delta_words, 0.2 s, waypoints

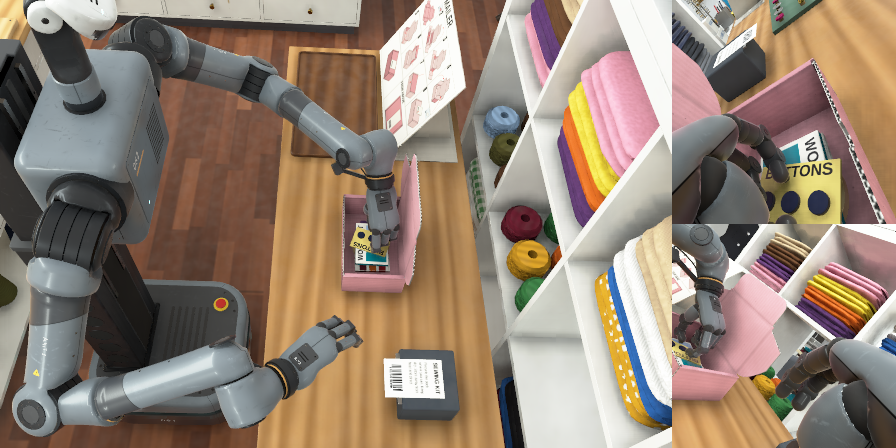R 39 1006 399, 38 86 33, 66 -51 56, 59, tips 17 9 124, 27 85 125, 6 85 124, -16 85 121. L 146 1136 714, 1 100 -1, -25 1 97, 15, tips 17 -25 108, 26 -68 110, 6 -44 75, -13 -41 66. Base. Camera 1991, 4 83 55, 100 -5 0

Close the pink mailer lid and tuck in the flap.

R right 0 open 1t500500500i500500500m500500500r500499500 L left 7 up 35 away 11 cw 2 tipright 2 open 1t500500500i499500500m500500499r500500500 B500500500
